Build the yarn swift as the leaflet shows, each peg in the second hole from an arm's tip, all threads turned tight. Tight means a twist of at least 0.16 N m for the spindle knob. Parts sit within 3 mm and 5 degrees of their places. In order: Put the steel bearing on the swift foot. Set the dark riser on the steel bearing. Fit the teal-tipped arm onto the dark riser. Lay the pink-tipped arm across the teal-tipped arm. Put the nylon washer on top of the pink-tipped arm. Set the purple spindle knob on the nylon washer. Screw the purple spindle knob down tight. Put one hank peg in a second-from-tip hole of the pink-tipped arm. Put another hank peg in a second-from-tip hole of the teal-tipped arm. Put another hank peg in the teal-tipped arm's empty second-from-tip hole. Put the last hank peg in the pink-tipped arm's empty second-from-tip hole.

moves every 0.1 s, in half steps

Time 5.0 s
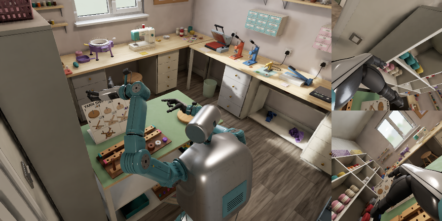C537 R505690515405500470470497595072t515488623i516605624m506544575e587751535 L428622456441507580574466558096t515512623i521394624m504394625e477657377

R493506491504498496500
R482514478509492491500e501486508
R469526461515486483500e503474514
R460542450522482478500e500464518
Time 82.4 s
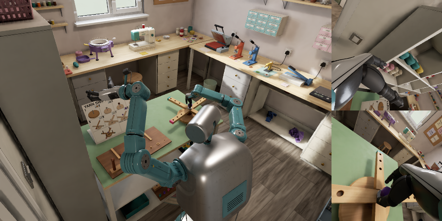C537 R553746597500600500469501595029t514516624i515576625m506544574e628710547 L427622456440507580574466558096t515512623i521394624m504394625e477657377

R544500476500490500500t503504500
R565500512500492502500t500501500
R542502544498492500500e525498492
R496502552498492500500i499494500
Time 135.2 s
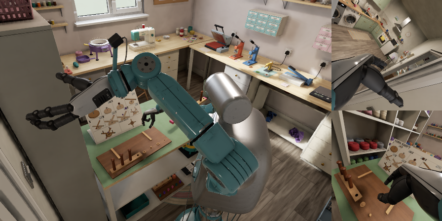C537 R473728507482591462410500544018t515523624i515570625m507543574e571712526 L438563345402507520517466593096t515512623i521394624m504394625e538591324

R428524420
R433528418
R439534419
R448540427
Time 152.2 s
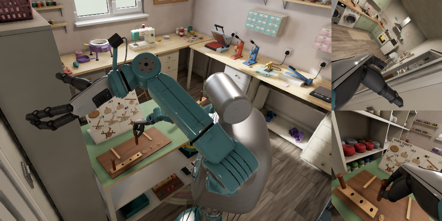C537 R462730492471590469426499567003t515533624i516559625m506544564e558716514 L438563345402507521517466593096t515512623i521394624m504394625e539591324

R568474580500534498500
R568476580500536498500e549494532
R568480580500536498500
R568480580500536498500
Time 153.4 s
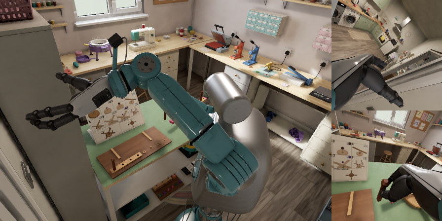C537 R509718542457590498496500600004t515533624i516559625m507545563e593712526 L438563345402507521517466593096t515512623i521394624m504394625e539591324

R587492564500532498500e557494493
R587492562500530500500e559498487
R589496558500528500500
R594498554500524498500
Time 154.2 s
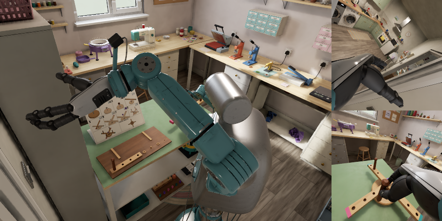C537 R549716565459590511527500596004t515533624i516559625m507545563e619713513 L438563345402507521517466593096t515512623i521394624m504394625e539591324

R602508529e565492437
R604512523e558494431
R605516515e550492426
R599520510e544490425
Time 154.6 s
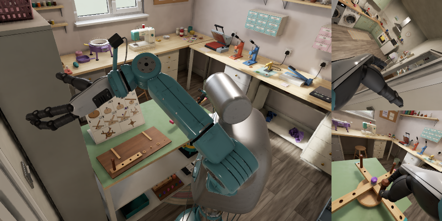C537 R571718570459591511527500596004t515533624i516559625m507545563e632711498 L438563345402507521517466593096t515512623i521394624m504394625e538591324

R586524505
R568528504
R544526502
R524520502
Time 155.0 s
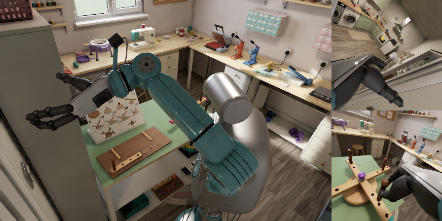C537 R586723571459591512527500596004t515533624i516559625m507545563e637709486 L439563345402507521517466593096t515512623i521394624m504394625e539591324

R508512501
R502504500
hold
hold
hold
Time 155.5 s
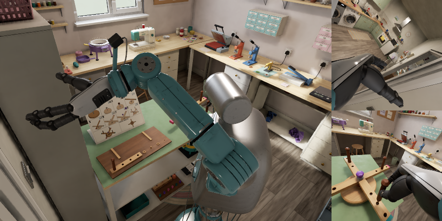C537 R588725571459591512528500596004t515533624i516559625m507545563e637710485 L438563345402507521517466593096t515512623i521394624m504394625e539591324

R500510500
R500520498502500500500
R502534498506500499500
R502542498506500499500
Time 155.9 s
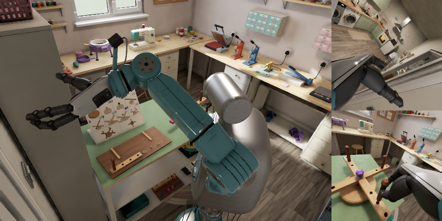C537 R588729571460591514528498596004t515533624i516559625m507545563e636711482 L438563345402507521517466593096t515512623i521394624m504394625e539591324

R500538498504500498500
R500530498
R500524500
R500518500
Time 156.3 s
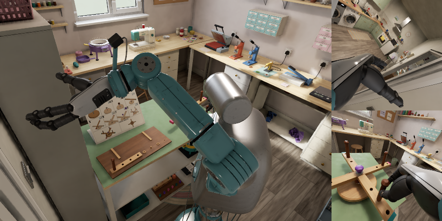C537 R588736571460591515527496596004t515533624i516559625m507545563e634714478 L438563345402507521517466593096t515512623i521394624m504394625e538591324

R500510500
hold
hold
hold
Rt501507498i501492498
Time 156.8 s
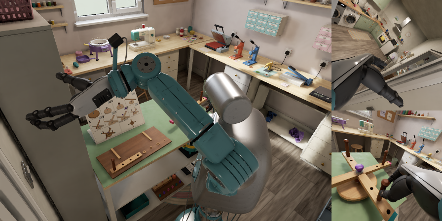C537 R588737571460591515527496596004t515533624i516559625m507545563e633714477 L438563345402507521517466593096t515512623i521394624m504394625e539591324

Rt501500500i500499500
Rt500499500i500501500
Rt500498500i500501500
Rt500498500i500502500
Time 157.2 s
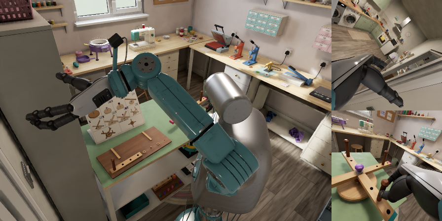C537 R588737571460591515528496596007t515531624i515561626m507545563e633714477 L438563345402507521517466593096t515512623i521394624m504394625e539591324

Rt500498500i500502500
hold
Ri500503500m500499505
Rt500499500m500499504
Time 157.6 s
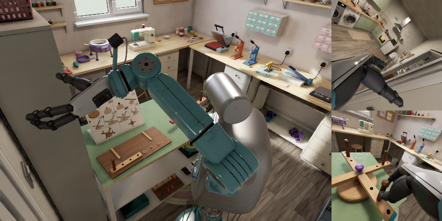C537 R588737571460591515528496596010t515529624i516563626m507545564e633714477 L438563345402507521517466593096t515512623i521394624m504394625e539591324

Rm500499508
R504498498t500495500i500504499m500500505
R512490497t500494500i500505499m500501504
R523480494m500500502
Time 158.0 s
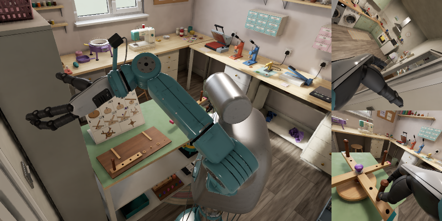C537 R589736571460591515528496596015t515526624i516568625m507544571e634713477 L438563345402507521517466593096t515512623i521394624m504394625e539591324

R535468491500498500500i499503500m500500502
R531458495500494500500
R514452503500490500500m500500502
R485450513500486500500
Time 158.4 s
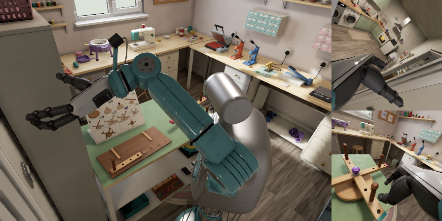C537 R595728570460591514524496597019t515523624i515571625m507544573e640707477 L439563345402507521517466593096t515512623i521394624m504394625e539591324

R454452518500482500500
R428456518498478500500e506482575
R410462515498476500500e495484584
R399470508498472500500e485488583
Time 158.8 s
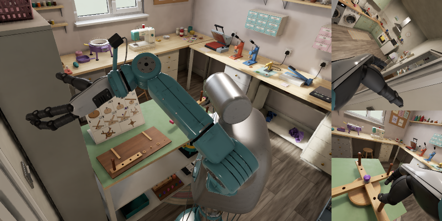C537 R580718573459591506508497600019t515523624i515571625m507544574e641703492 L438563345402507521517466593096t515512623i521394624m504394625e539591324

R396476499500468500500e480490577
R397480489500468500500e476490572
R395482481500466500500e472488568
R396486473498464502500
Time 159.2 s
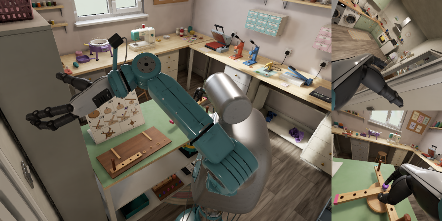C537 R558714571459591496484497599019t515523624i515571625m507544574e636701509 L438563345402507521517466593096t515512623i521394624m504394625e538591324

R400490468498464502500
R403492460500464500500
R404494454500464500500
R404496450498464500500
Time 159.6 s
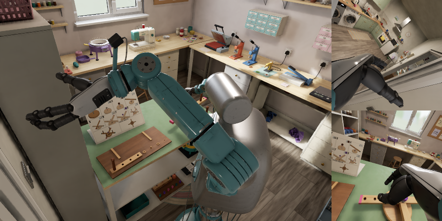C537 R536712562462591484458498591019t515523624i515571625m507544574e628698522 L438563345402507521517466593096t515512623i521394624m504394625e539591324

R408498446498464500500e457474557
R411498442498464502500e457470555
R413500438498464502500
R415502435500466500500
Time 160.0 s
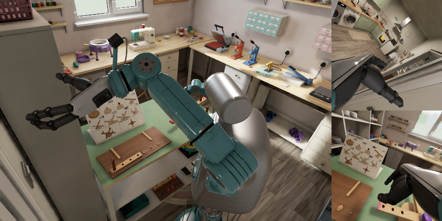C537 R517712549468591474435499576019t515523624i515571625m507544574e618691534 L438563345402507521517466593096t515512623i521394624m504394625e538591324

R416504431500468500500
R421504433498470502500
R431504438498474502500
R439506443498478502500
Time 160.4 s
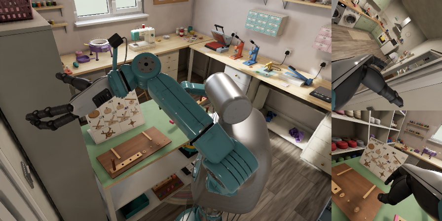C537 R502713536475591467421500561019t515523624i515571625m507544574e604680545 L438563345402507521517466593096t515512623i521394624m504394625e538591324

R448506449498482502500e444464523
R454504456498486502500e447512506
R454504456498486502500
R450508448500488502500
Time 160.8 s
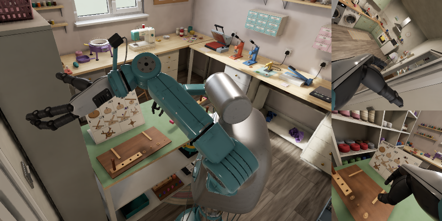C537 R490714524479591463413500549019t515523624i515571625m507544574e592680547 L439563345402507521517466593096t515512623i521394624m504394625e538591324

R439512435500490500500
R430512424500492500500
R426512420
R428514420
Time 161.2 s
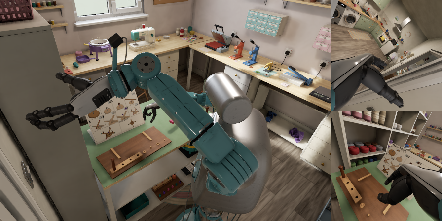C537 R476717509482591462410500544019t515523624i515571625m507544574e573695540 L438563345402507521517466593096t515512623i521394624m504394625e538591324

R430516420
R430520420
R430522420
R430524422
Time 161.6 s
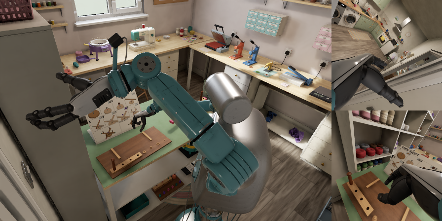C537 R460721491482591462410501544019t515523624i515571625m507544574e554703527 L438563345402507521517466593096t515512623i521394624m504394625e538591324

R430526424
R430530426
R430534428500500502500
R430540430
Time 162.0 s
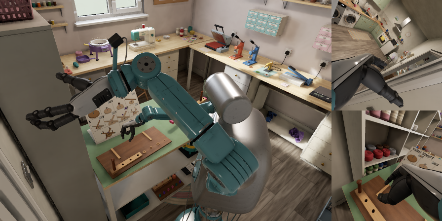C537 R445728475482591462410500544019t515523624i515571625m507544574e540705512 L438563345402507521517466593096t515512623i521394624m504394625e538591324

R431546434
R441552443
R456554456
R468546469
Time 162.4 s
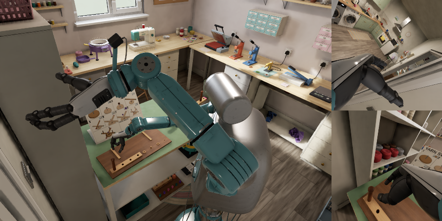C537 R432738462482591462410500544019t515523624i515571625m507544574e530704497 L438563345402507521517466593096t515512623i521394624m504394625e539591324

R483536483e490496479
R493524493e497498494
hold
R500502500
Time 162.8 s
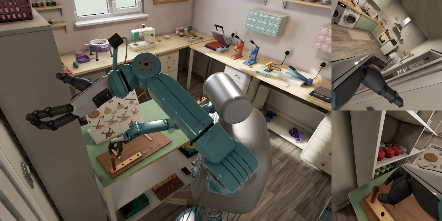C537 R429743459481591462410500544019t515523624i515571625m507544574e529704494 L438563345402507521517466593096t515512623i521394624m504394625e539591324

hold
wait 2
R500506498
R499514494
R497526490
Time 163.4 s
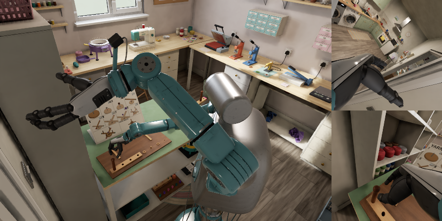C537 R429745459481591462410500544019t515523624i515571625m507544574e529704494 L438563345402507521517466593096t515512623i521394624m504394625e539591324

R495534488
R493538485
R493538483t500502500i500499500
R497528490t500504500i500496500
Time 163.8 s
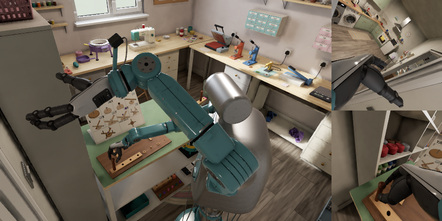C537 R428751456481591462410500544019t515523624i515571625m507544574e528705489 L438563345402507521517466593096t515512623i521394624m504394625e539591324

R499518494
Rt500503500i500496500
R498502498t500503500i500496500
Rt500503500i500496500
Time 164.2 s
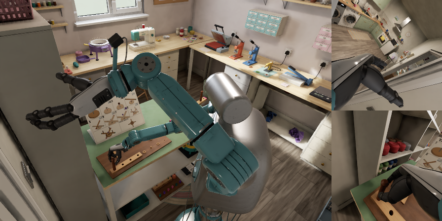C537 R428755455481591462410500544012t515528624i515566625m507544574e528705487 L438563345402507521517466593096t515512623i521394624m504394625e539591324

Rt500503500i500496500
Rt500503500i501496500
Rt500503500i501496500
Rt499503500i500496500
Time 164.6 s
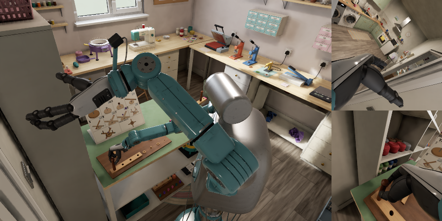C537 R428755455481591462410500544007t516531624i516561625m507544574e528705487 L438563345402507521517466593096t515512623i521394624m504394625e539591324

Rt500503500i500496500
Rt500502499i500497499
Rt501507498i501494498m500500497
Rt501510497i502491497
